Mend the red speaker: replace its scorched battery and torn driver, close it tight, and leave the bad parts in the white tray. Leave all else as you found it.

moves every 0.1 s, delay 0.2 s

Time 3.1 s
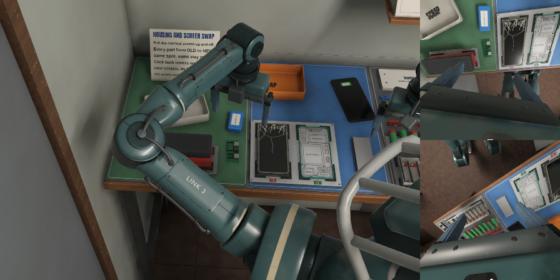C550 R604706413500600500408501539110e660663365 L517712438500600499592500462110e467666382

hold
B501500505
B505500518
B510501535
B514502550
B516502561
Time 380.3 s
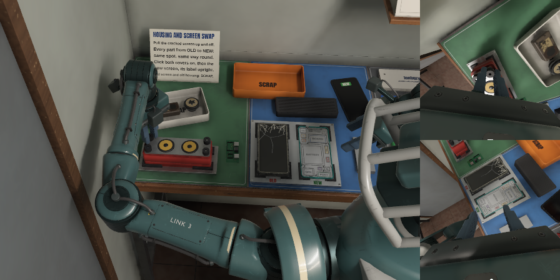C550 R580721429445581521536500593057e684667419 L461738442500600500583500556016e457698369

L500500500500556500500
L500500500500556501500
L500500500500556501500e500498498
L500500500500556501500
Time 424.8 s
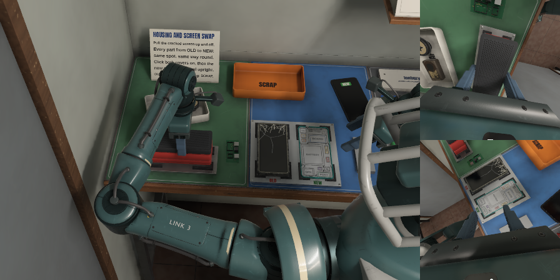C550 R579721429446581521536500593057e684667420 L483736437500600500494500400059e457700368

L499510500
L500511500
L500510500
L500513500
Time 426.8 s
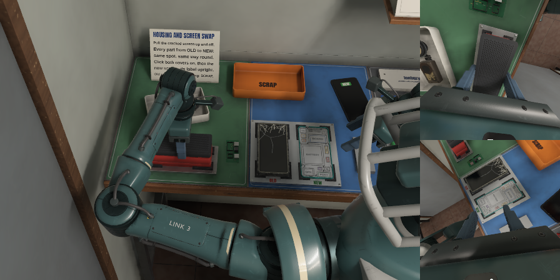C550 R579721429446581521536500593057e684667420 L482739437500600500494500400059e457701368

L501488500
L501491500
hold
hold
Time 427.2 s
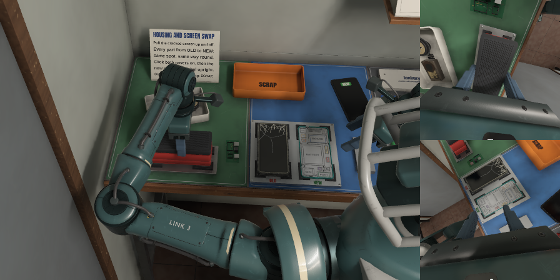C550 R579721429446581521536500593057e684667420 L483735437500600500494500400059e457700369

hold
L499501499
L499503499
L500504500
L500504500e500498501
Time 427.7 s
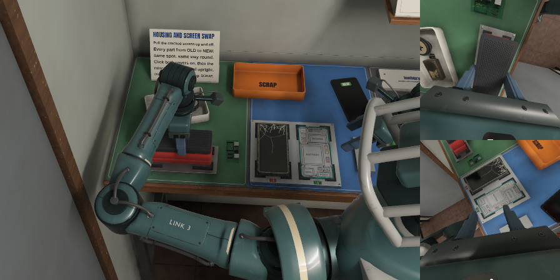C550 R579721429446581521536500593057e684667420 L482736436500600500494500400059e457700368

L500503500e499499500
L500503500500500501500e499500500
L500503500
L500502500
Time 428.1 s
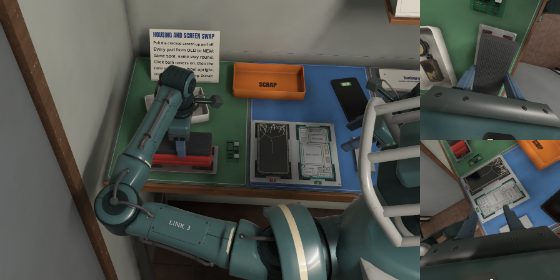C550 R580721429446581521536500593057e684667420 L482738436500600500494500400059e457700368

L500502500
hold
L500500500
hold
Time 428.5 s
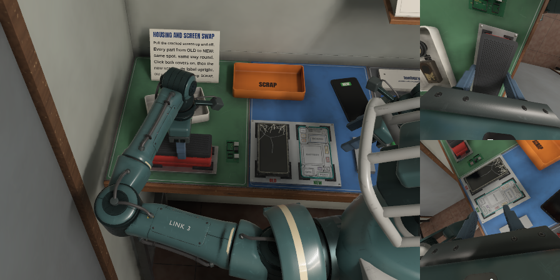C550 R579721429445581521536500593057e684667420 L482740437500600500494500400059e457700368

hold
L500501500499500500511
hold
hold
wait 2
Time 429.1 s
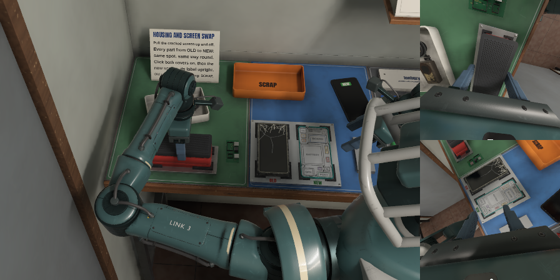C550 R580721429445581521536500593057e684667420 L482740437500600499494499400070e457700368

hold
L500499500
L500498500
L500495500
L500492500
L500489500
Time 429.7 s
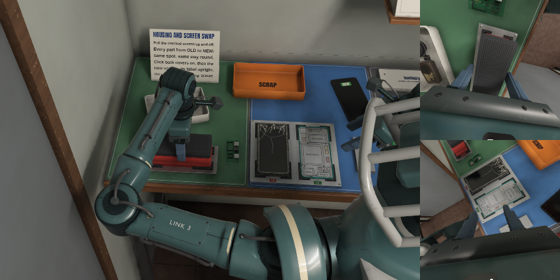C550 R580721429445581521536500593057e684667420 L482739437500600499494499400070e457700368

L500487499
L501484497
L501479495500500500520
L501472490
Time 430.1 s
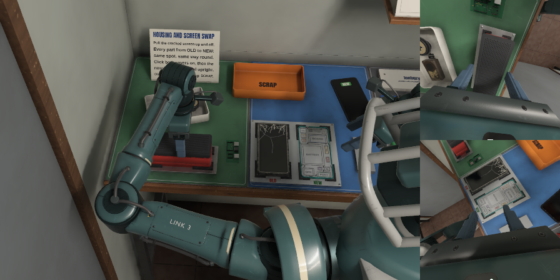C550 R580721429445581521536500593057e684667420 L482734436500600499494499400070e457699369

L501467484e498488492
L501467482e498483490
L501470483e499482491
L501479488e499488492
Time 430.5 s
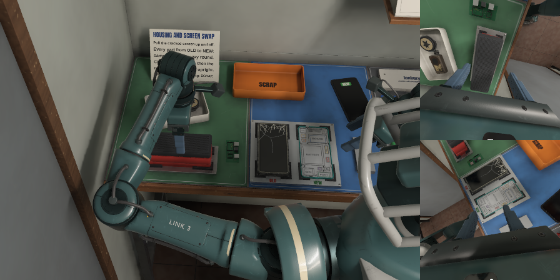C550 R580721429445581521536500593057e684667420 L483721431500600500494500400090e456693366

L501487492e500492496
Le500496498
L500499499
hold
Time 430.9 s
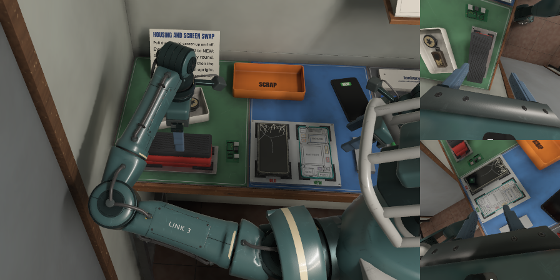C550 R580721429445581521536500593057e684667420 L483713427500600500494500400090e456689364

hold
hold
hold
hold
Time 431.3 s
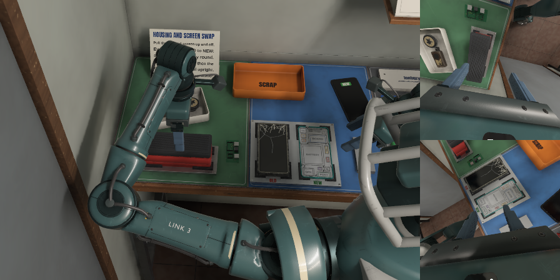C550 R580721429445581521536500593057e684667420 L483713426500600499494500400090e456689364

hold
hold
hold
hold
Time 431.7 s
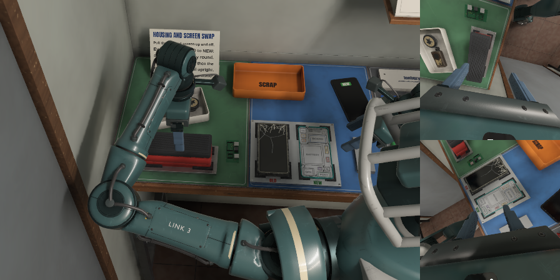C550 R580721429445581521536500593057e684667420 L483713426500600499494500400090e456689364

done
